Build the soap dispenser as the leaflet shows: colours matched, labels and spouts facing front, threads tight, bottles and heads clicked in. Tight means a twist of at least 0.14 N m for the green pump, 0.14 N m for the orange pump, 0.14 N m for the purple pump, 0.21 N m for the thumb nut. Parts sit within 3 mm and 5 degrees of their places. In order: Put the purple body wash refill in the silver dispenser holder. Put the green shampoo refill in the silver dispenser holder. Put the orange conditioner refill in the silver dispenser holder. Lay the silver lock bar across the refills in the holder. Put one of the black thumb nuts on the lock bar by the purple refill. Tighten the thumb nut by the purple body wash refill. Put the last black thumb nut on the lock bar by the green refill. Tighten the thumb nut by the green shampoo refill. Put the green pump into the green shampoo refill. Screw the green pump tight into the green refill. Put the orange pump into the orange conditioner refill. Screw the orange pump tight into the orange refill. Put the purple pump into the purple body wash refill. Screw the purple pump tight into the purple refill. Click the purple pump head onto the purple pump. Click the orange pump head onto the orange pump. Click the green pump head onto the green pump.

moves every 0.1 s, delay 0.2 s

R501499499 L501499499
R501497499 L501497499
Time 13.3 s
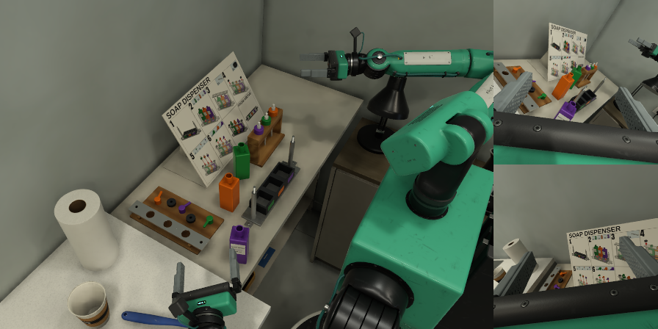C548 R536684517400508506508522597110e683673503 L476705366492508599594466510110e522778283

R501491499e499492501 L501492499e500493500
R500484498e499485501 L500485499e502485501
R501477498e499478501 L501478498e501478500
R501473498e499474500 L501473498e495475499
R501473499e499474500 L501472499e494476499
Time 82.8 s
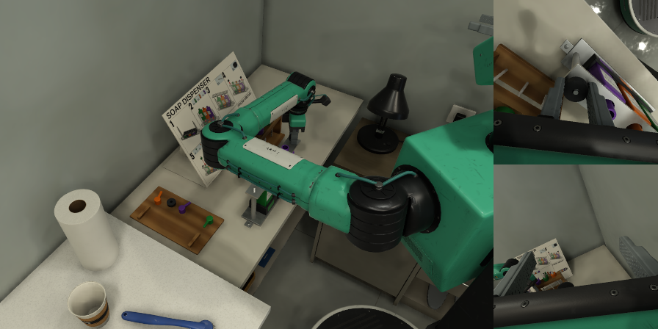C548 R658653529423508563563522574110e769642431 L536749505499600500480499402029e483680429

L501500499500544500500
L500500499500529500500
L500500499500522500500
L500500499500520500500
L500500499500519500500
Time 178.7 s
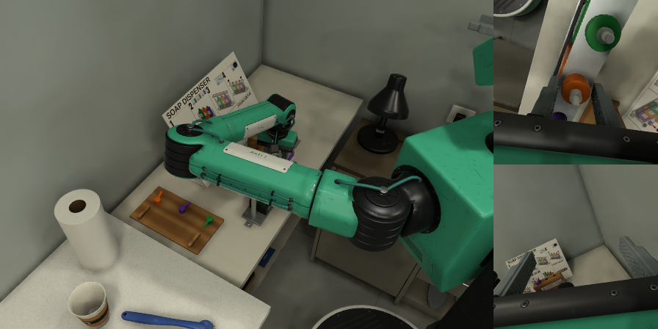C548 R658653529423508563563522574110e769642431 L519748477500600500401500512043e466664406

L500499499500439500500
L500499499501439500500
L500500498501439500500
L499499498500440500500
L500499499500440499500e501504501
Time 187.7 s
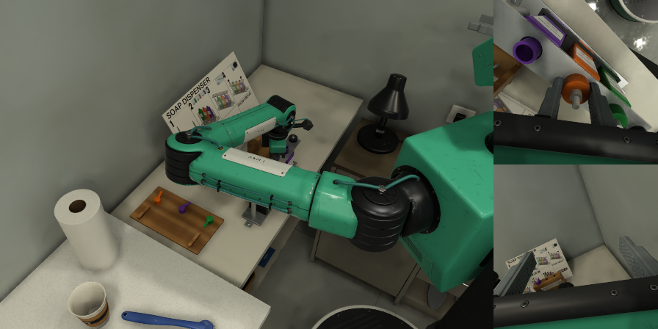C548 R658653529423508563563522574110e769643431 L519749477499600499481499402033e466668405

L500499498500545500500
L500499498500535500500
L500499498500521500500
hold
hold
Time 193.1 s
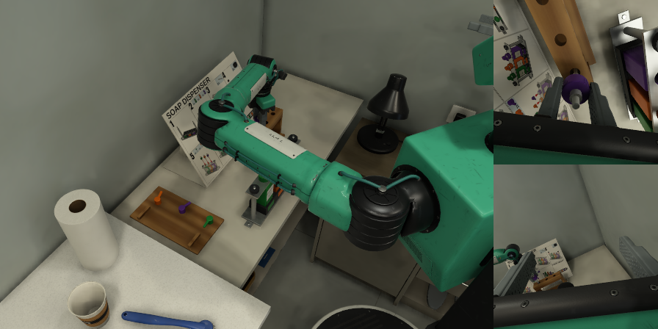C548 R658653529423508563563522574110e769642431 L507736518500600500548500412033e481663429

L506442491500483500500
L510448485500470500500e496473492
L513463480500460499500e495477490
L515477479500454499500
L516490478499452499500
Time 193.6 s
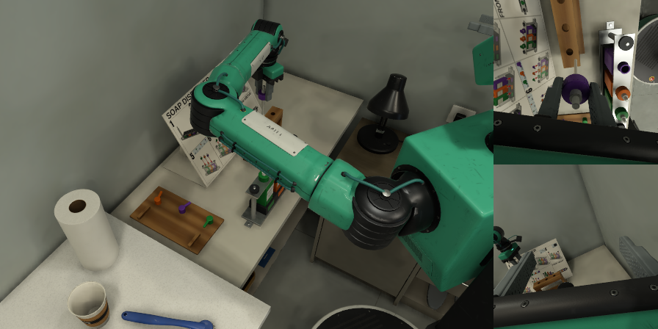C548 R658653529423508563563522574110e769642431 L511708513500600500578500437033e478648425

L516496478499452500500
L516501478499452500500
L516503478500451500500
L516504477500451499500e497494494
L516504477500452499500
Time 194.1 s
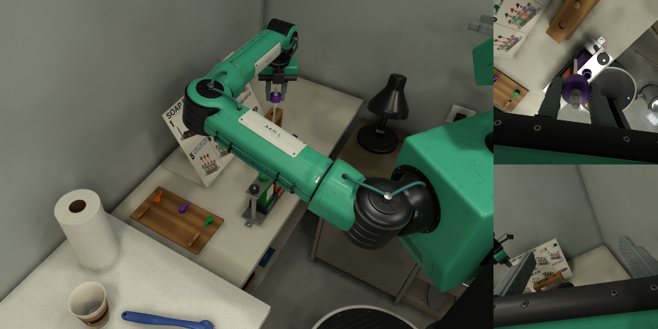C548 R658653529423508563563522574110e769643431 L520706503500600500598500519033e476645420

L515505478500453499500
L514507480500456500500
L510512485499468500500
L506516491499481500500
L502512495500492499500
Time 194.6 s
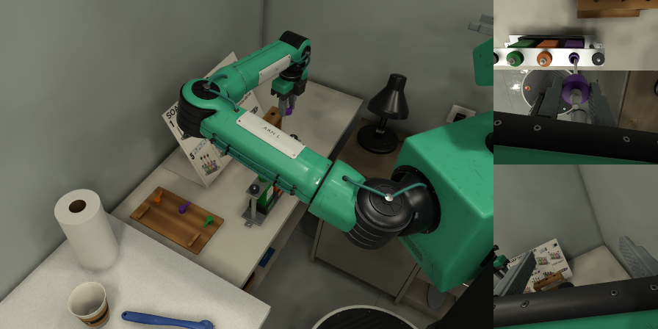C548 R658653529423508563563522574110e769643431 L528710493500600500557501582033e474643417

hold
hold
hold
L500507499500500501500
L499516500
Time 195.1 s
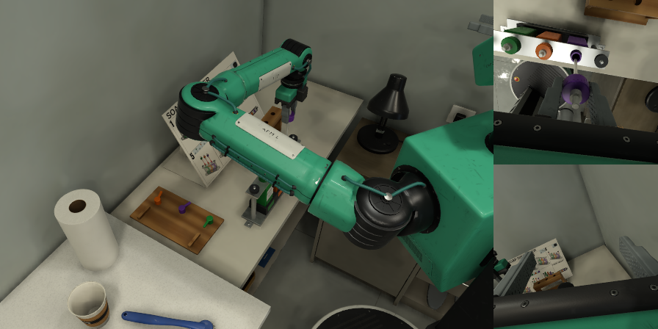C548 R658653529423508563563522574110e769643431 L528713492500600500551500586033e474645417

L499523499
L499527499
L500535498e502514506
L500542498
L499543499
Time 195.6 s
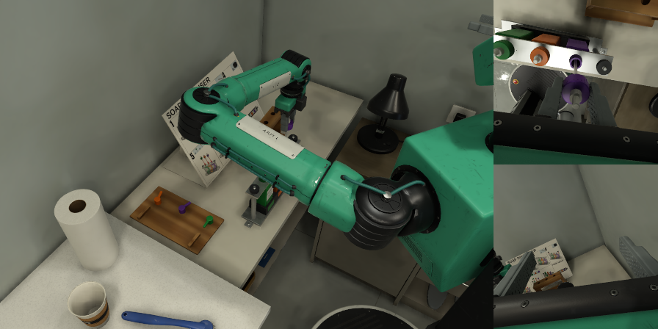C548 R658653529423508563563522574110e769642431 L528726493500600499551501586033e474651419

L499539499
L499527498
L500516498
L500508499
L500507498
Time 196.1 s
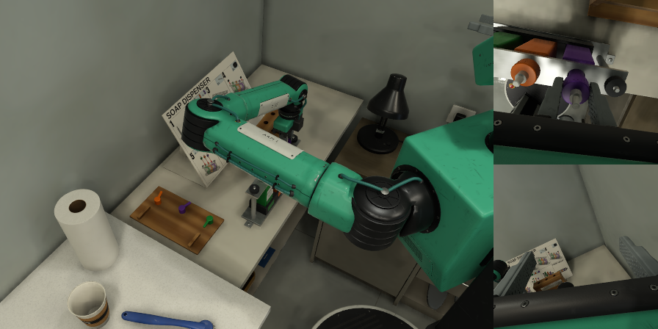C548 R658653529423508563563522574110e769642431 L528744493499600499551501586033e475659422

L499507499
L499507499
L499504499
hold
hold
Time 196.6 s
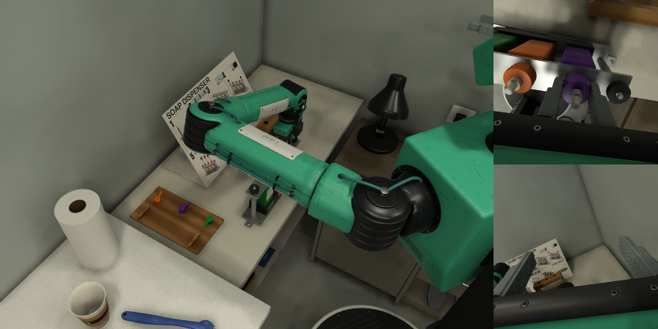C548 R658653529423508563563522574110e769642431 L528747493500600500551501586033e475661422

hold
L499501499500523500500
L499502499500547500500e502498502
L499502499500558500500
L499502499500559500500
L499502499500559500500
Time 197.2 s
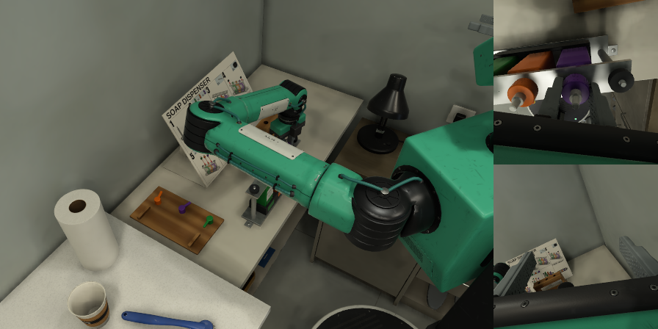C548 R658653529423508563563522574110e769642431 L528747493500600500587501549033e475660422

L499502499500559500500e501499501
L499502499500559500500
L499502499500556500500
L499502499500544500500
L499502499500529500500
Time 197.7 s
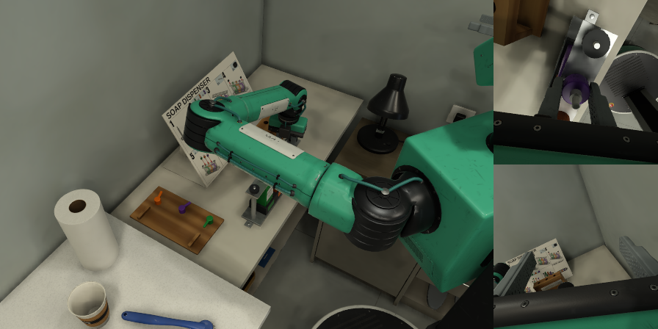C548 R658653529423508563563522574110e769642431 L528747493500600500586500450033e475660422

L499502499500522500500
L499502499500520500500
L499502499500520500500
L499502499500520500500e501498501
L499502499500520500500
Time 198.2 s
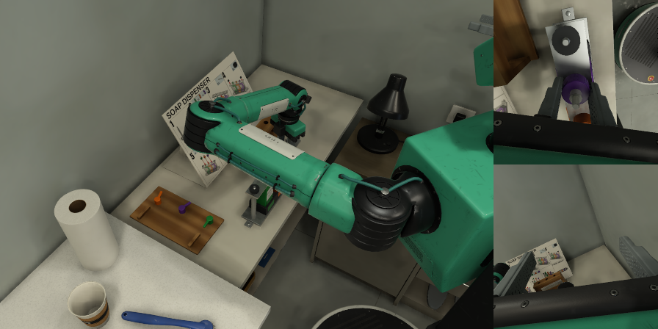C548 R658653529423508563563522574110e769642431 L528747493500600499557500418033e475660422

L499502499500519500500
L499502499501519500500
L499502499500520500500
L499502499500520500500
L499502499501522500500
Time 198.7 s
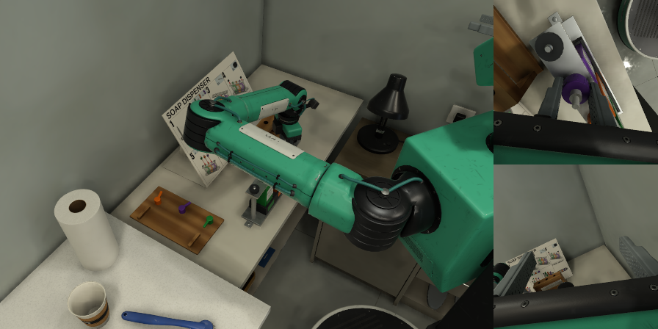C548 R658653529423508563563522574110e769642431 L528747493500600499525499403033e476660423

L499502499500535500500
L499502498500550500500e501499501
L499502498500557500500
L499502498500559500500
L499502498500559500500
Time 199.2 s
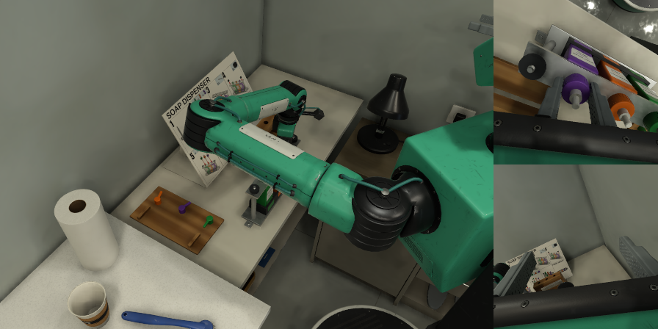C548 R658653529423508563563522574110e769643431 L528747493500600499457499410033e476659423

L499502498500559500500e502501503
L499502498500559500500
L499502498500559500500
L499502498500559500500e501500501
L499502498500555500500
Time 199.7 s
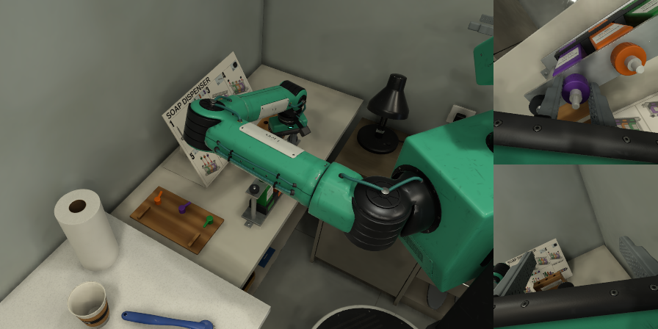C548 R658653529423508563563522574110e769642431 L528748492500600499400500492033e476660423

L499502498500536500500
L499502498500515500500
hold
hold
L499499499
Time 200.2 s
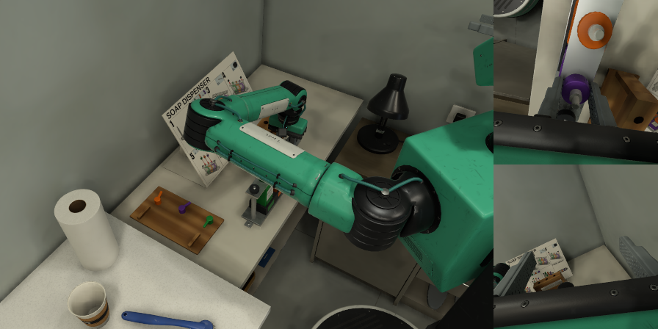C548 R658653529423508563563522574110e769642431 L528748492500600499410500544033e476659423

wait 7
L500499499500496500510
L500500499500476500500
L500502498500454500500
L499502498500442500500
L499500498501439500500e500500500
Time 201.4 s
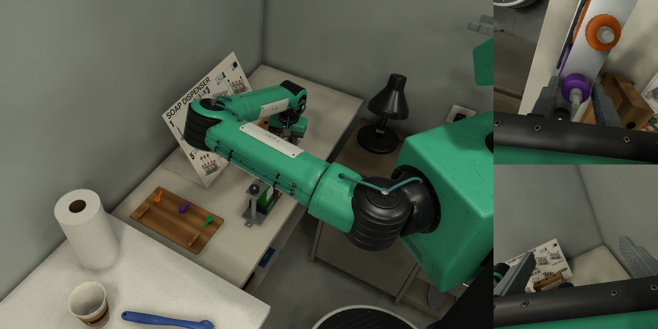C548 R658653529423508563563522574110e769642431 L528748493500600499401500512043e476660423

L500498499501439500500
L500498499500440500500
L500499498500440499500e501501501
L499499499500439499500
L499499499500439500500
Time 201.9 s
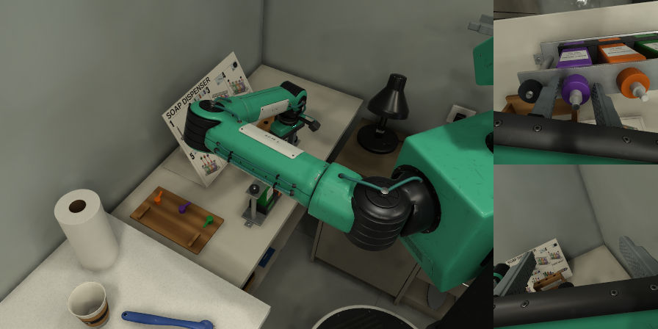C548 R658653529423508563563522574110e769642431 L528748493500600499443499418043e476660423

L499500498500439500500
L500499498501440500500e501500500
L500499498501439500500
L500498499500440500500
L499499499500440500500
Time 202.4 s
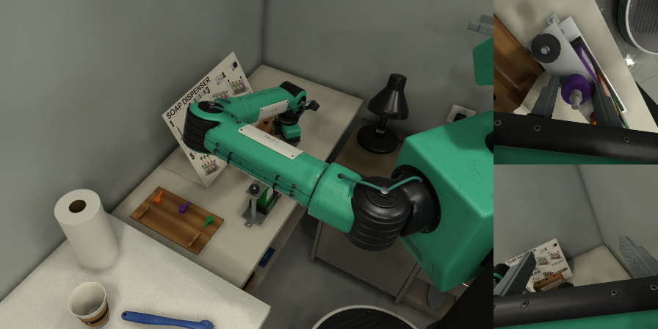C548 R658653529423508563563522574110e769642431 L528748492500600500547500412043e475660422

L499499499500439500500e500500501
L499500498500439500500
L500499499500439500500
L500499499500439500500e501501502
L500499499500440500500
